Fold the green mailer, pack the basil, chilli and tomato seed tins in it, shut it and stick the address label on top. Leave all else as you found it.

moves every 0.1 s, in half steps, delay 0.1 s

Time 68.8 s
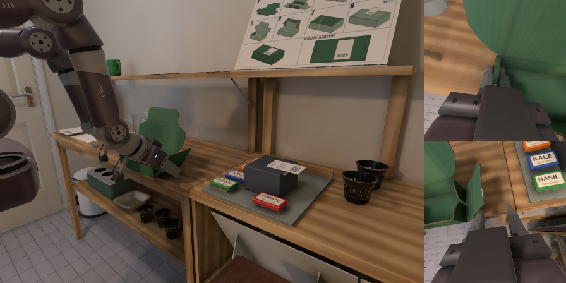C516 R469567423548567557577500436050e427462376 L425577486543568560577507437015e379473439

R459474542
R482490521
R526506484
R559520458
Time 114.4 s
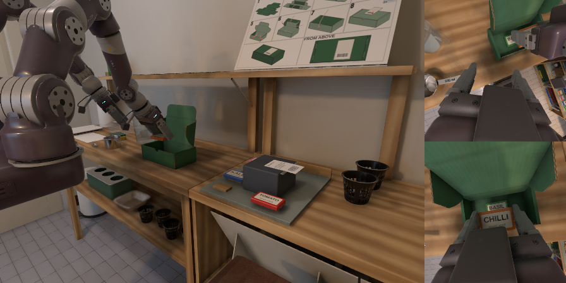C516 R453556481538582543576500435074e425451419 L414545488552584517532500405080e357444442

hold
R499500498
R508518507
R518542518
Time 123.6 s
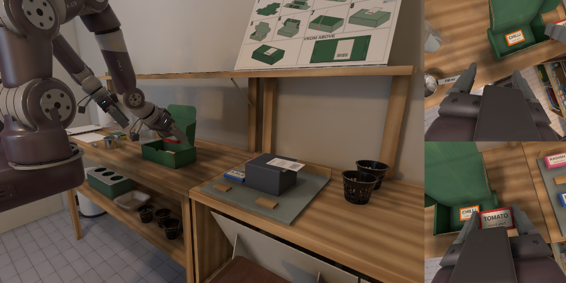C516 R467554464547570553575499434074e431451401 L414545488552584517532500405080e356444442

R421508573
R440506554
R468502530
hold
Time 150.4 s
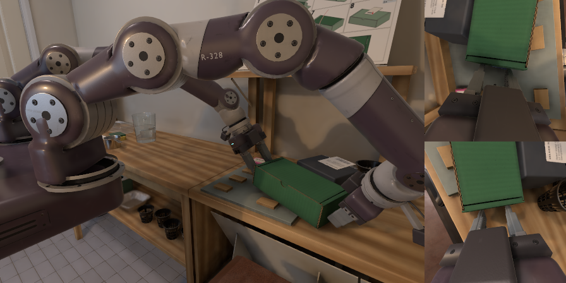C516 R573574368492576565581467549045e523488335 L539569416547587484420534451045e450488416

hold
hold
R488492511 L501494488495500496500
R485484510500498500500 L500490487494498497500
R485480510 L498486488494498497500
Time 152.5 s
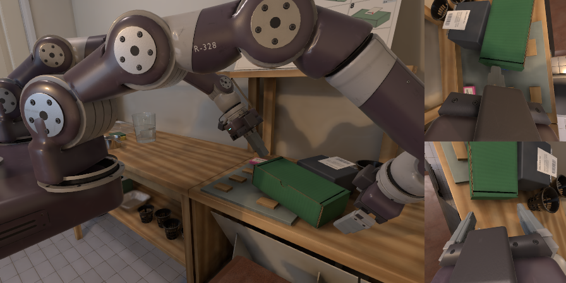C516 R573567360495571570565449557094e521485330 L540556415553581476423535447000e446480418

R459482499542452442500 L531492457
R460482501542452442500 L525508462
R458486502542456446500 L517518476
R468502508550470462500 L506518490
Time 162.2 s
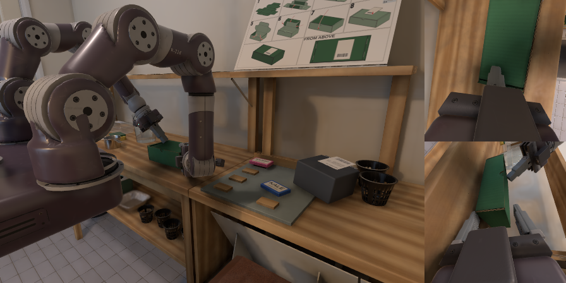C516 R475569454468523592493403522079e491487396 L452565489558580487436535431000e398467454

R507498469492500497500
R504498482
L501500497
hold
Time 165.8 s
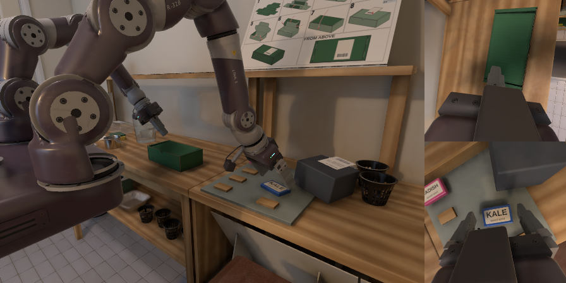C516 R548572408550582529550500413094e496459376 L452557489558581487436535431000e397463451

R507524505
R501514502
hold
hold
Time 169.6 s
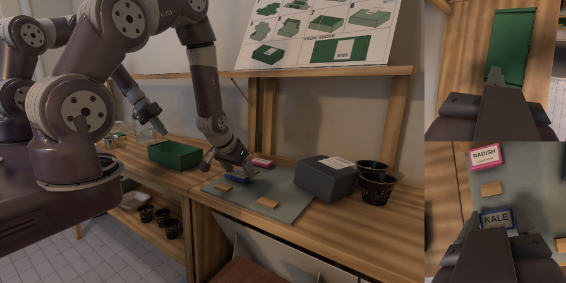C516 R524575428538581544576500434076e488462387 L452557489558581487436535431000e397463451

hold
hold
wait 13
Re427550421
Le502496504
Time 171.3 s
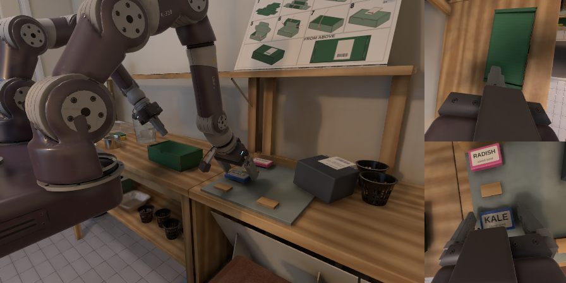C516 R524575428538581544576500434094e488462387 L452557489558581487436534431000e397463451

R496492493
Re416580408
Re432576425
R499494498
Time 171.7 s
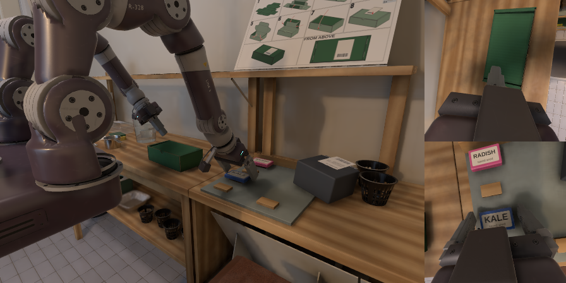C516 R524574428538581544576500434094e479467378 L452557489558581487436535431000e397462452

R496464493496504497500
R494428489494508492500
R506408486494508492500
R528406481492508493500
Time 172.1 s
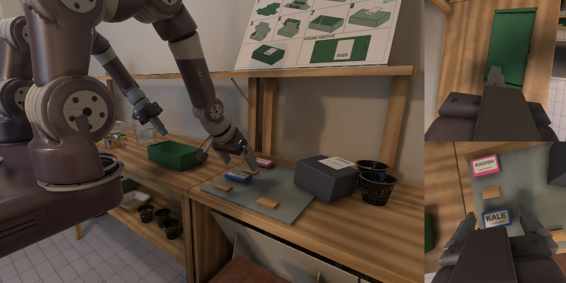C516 R524564427543581541573496432094e475461375 L452557489558581487436535431000e397462452

R560428473491514496500
R586458466492518497500
R601482461493522499500
R604494457494524501500
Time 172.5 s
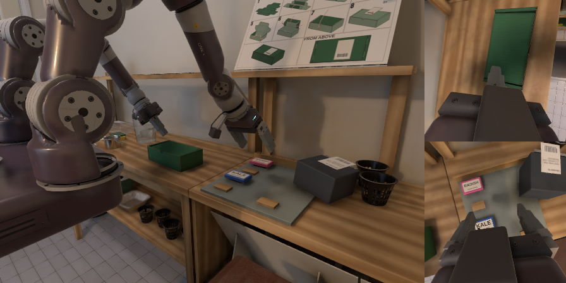C516 R538550421548582531565490425094e479448374 L452557489558581487436535431000e397462452

R603498455497522504500e558512499
R604498457497520504500e553524490
R605494459500518504500e550530487
R610494460502518508500e558540486
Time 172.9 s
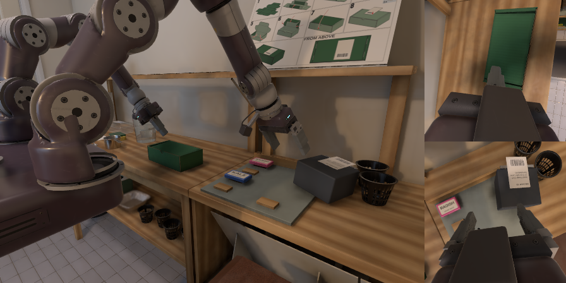C516 R557551414550584523555490417094e491450374 L452557489558581487436535431000e397462452

R621496473505514509500e562554490
R620500492507508510500e559582487
R594504512509500509500e549582495
R567502524514494510500e542574494
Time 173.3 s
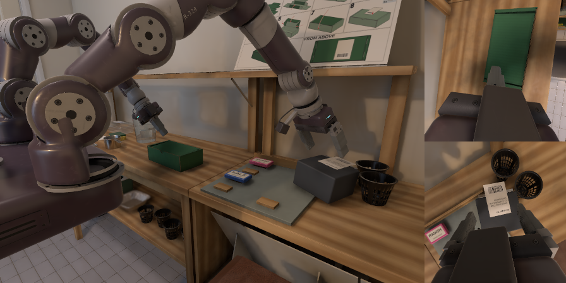C516 R582551409548586517546492411094e503460372 L452557489558581487436535431000e397462451

R557498527516492510500e540568495
Re543572496
Re543574496
Re543574496
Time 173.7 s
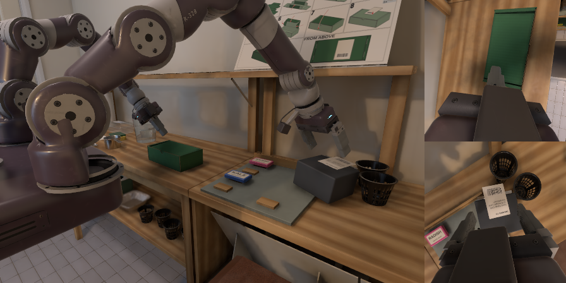C516 R582550409549585517545492411094e503461372 L452557489558581487436535431000e397463451

Re543572496
Re543572496
Re543572496
R497498499500500500500
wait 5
R501496497
R505494497500502496500
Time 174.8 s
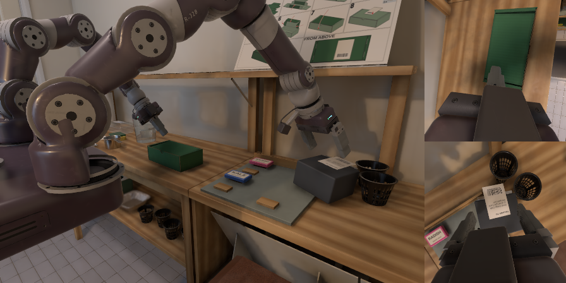C516 R582551409549585517545492411094e503461372 L452557489558581487436535431000e397463451

R513490495501502493500
R518486495502502490500
R524482494502504486500
R528478497502504483500
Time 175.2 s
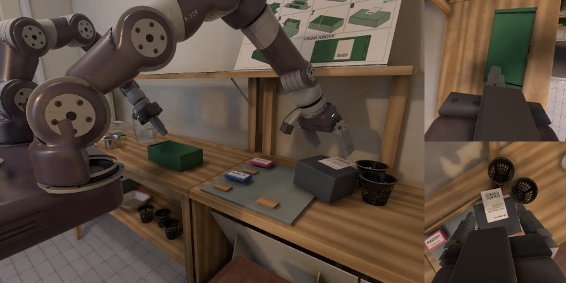C516 R585549408552583517543491410094e504461372 L452557489558581487436535431000e397463451

R530472502504502482500
R531468507509500482500
R529468512511498483500
R524470517512494485500
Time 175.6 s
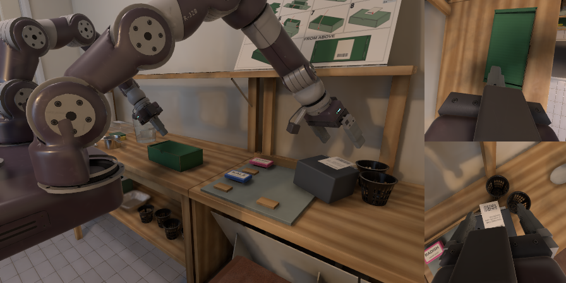C516 R591545408563576518540488409094e504462372 L452557489558581487436535431000e397463451

R517472523513492486500
R508476528515490490500
R499482528514486497500
R491490525513486502500e505496497
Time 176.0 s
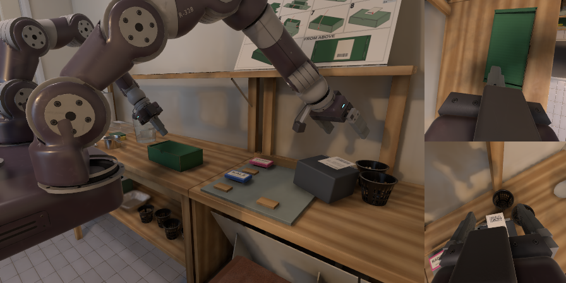C516 R596538414569566529544493411094e503463371 L452557489558581487436534431000e397463451

R482502521509486509500e503502496
R472508515506486512500
R468516503501490515500
R469522493496494518500
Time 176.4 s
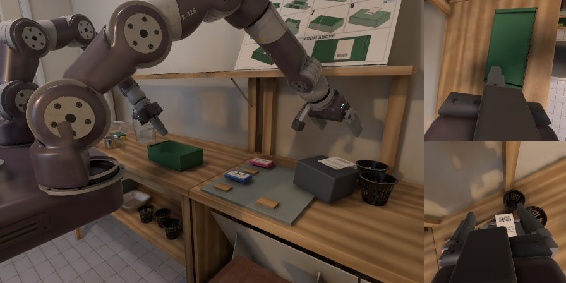C516 R593538418562567541553502415094e504462370 L452557489558581487436534431000e397463451

R474526484492496520500
R476526476491500518500
R477524469488502515500
R481520467486504512500
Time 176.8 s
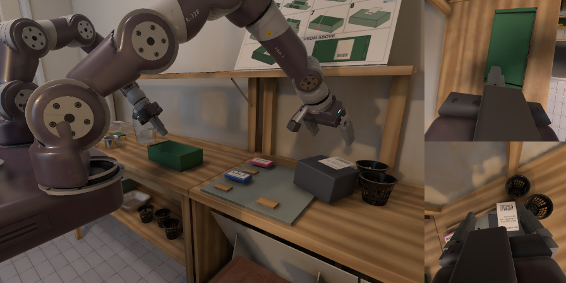C516 R587544416552576539555505417094e505461369 L452557489558581487436534431000e397463451

R486516469488506511500
R490512472489506508500
R494508476491504505500
R495504482495504503500
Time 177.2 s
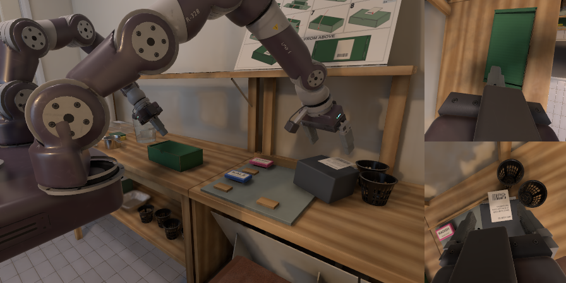C516 R584548410546583530552502415094e505461369 L452557489558581487436535431000e397463451

R497500490496502502500
R498498496
hold
hold
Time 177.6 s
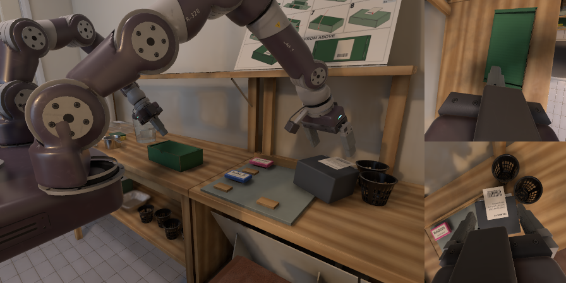C516 R584549407546585527551500414094e505461368 L452557489558581487436535431000e397463451

hold
hold
R496498500
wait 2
R515508508511502499487
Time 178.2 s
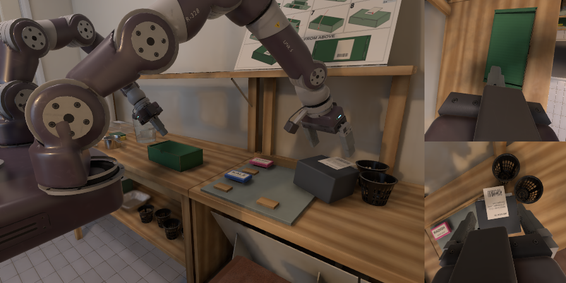C516 R584549407546585527551500414094e505461368 L452557489558581487436535431000e397463451

R533520516521502496500
R541524519520502494500
R543522518515502494500
R539520523510500497500
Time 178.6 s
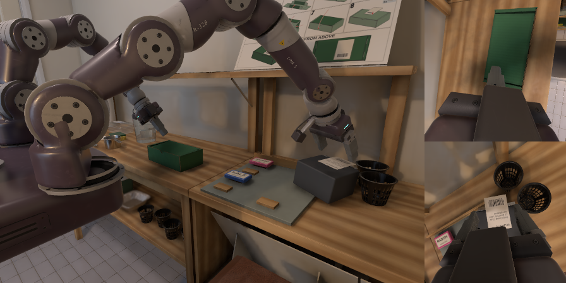C516 R591553411548580536550509414081e509467368 L452557489558581487436535431000e397463451

R535520524
R529526521
R522530516
R512518510
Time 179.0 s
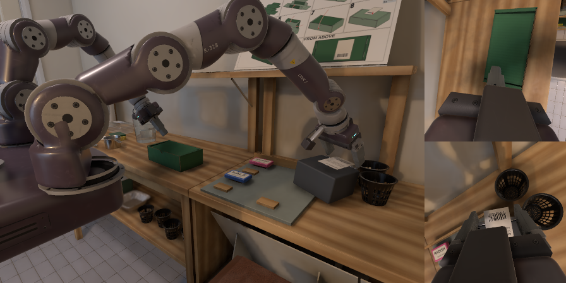C516 R598559416548579538550511414081e515477370 L452557489558581487436535431000e397463451

hold
hold
hold
R497502499
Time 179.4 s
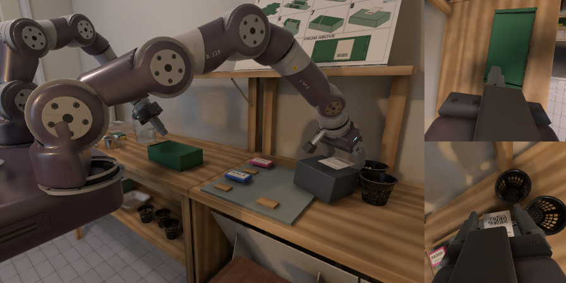C516 R599561416548579538550511414081e516480371 L452557489558581487436535431000e397463451

R497506499
R495506496497504499500
R494502489497508499500
R489500483496512500500
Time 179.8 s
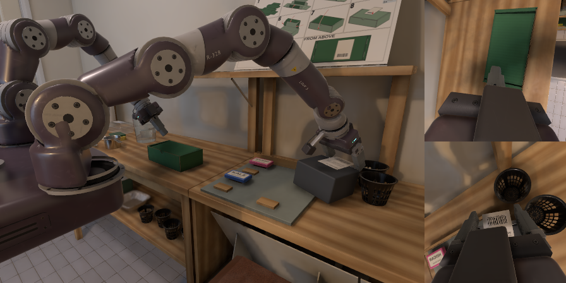C516 R599562416550579537548510413081e516481372 L452557489558581487436534431000e397463451

R483502477494516501500
R476502472493522504500
R467504467492524506500
R464506469491526505500
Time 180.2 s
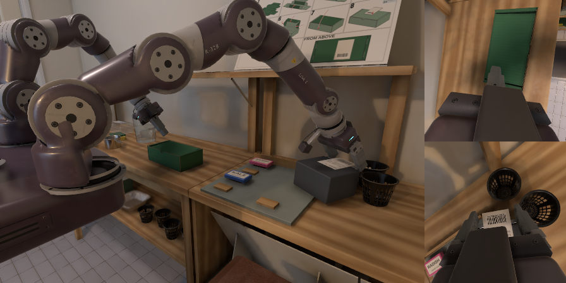C516 R599561413554579529540506409081e514477372 L453557489557581487436534431000e397463451

R465508471492528506500
R465510471493528508500
R466508473492528506500
R466508477495524507500
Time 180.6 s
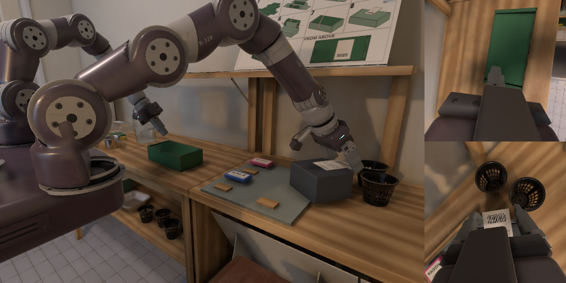C516 R594560408557581514523501403081e511473374 L453557489557581487436534432000e397463451

R471506484497518508500
R477506490497512506500
hold
hold
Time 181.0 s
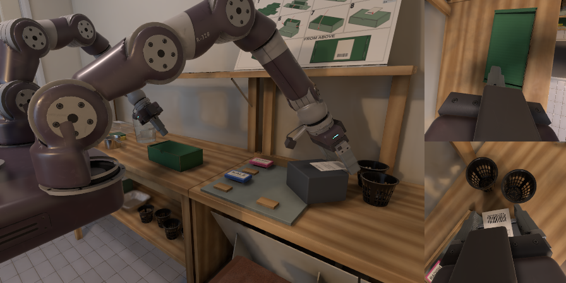C516 R592560405557582508514500401081e509471375 L453557489558581487436534432000e397463451

R477508490499512507500
R469510484500522509500
R463510481499526512500
R458510479499530512500
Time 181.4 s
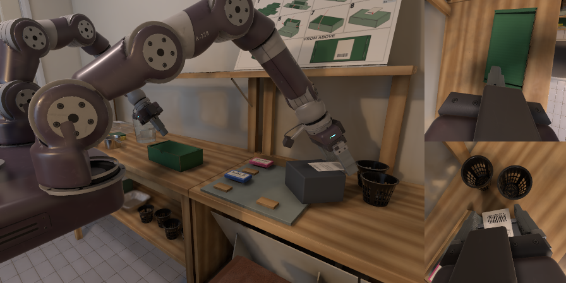C516 R590560403555583503506500400081e508471375 L453557489558581487436534432000e397463451

R453510479501532511500
R452510482502532508500
R454508486503532505500
R453508488502532504500
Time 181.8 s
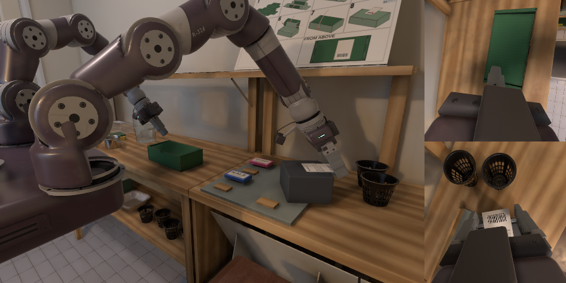C516 R584561400551585494489499401082e506469377 L453557489557581487436534432000e397463451

R454508490502532504500
R452508491502532504500
R453508495504532503500
R452508498504532503500
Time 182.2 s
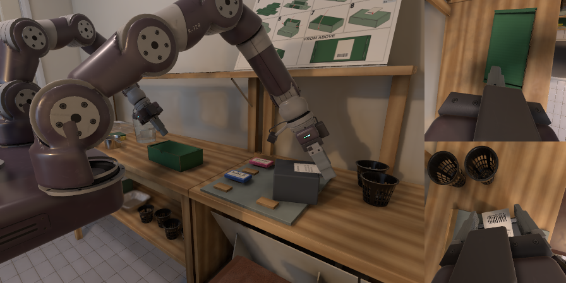C516 R577561397549586482467499406082e504467379 L453557489558581487436535432000e397463451

R454508499504530503500
R460508501504526503500
R472508503504518503500
hold
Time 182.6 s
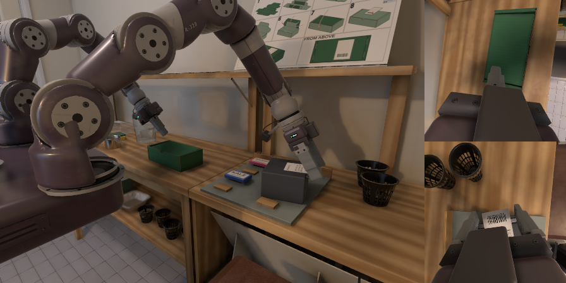C516 R571561396545586475454499411082e501466381 L452557489558581487436535432000e397463451

hold
R476506506505514502500
R467506506505520502500
R461508507504524503500
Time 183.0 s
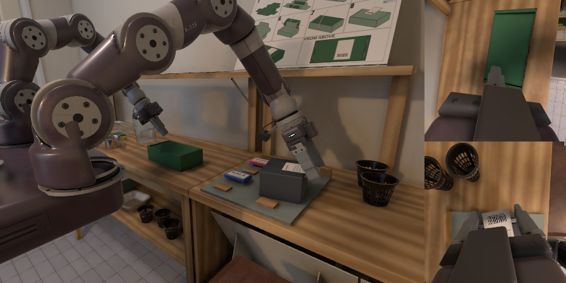C516 R570561395544586474450499413081e501466381 L453557489557581487436535432000e397463451

R463506508504526500500
R466506509504524500500
R471506509505520502500
R474506511505518502500
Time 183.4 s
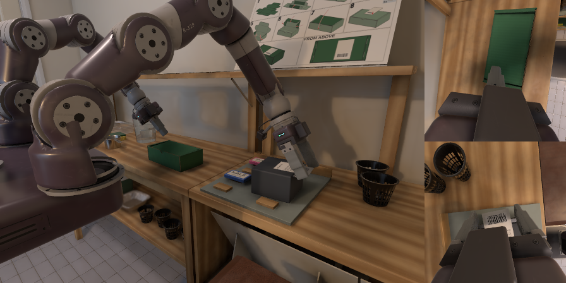C516 R564561395540586467438498421082e499466383 L452557489558581487436535432000e397463451

R476506510504516500500
R486504507504512500500
R496502500
R498492501
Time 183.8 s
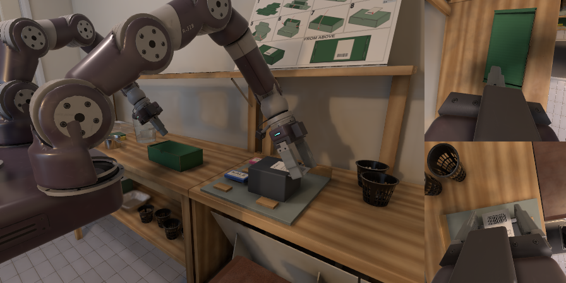C516 R562561396538586465434498425082e499466384 L452557489558581487436535432000e397463451

R500482500
R496466502500504496500
R494458501496504493500
R492454502496502493500
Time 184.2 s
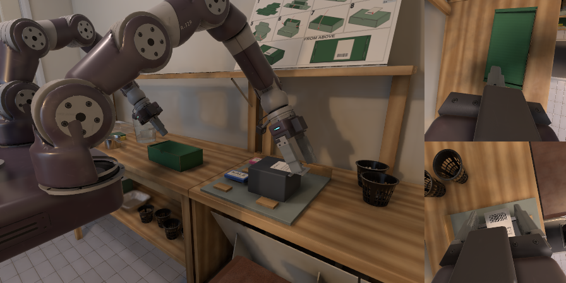C516 R562556396538585465432500426081e498464383 L452557489558581487436534431000e397463451

R495458503495500494500
R496472502
hold
R499498498
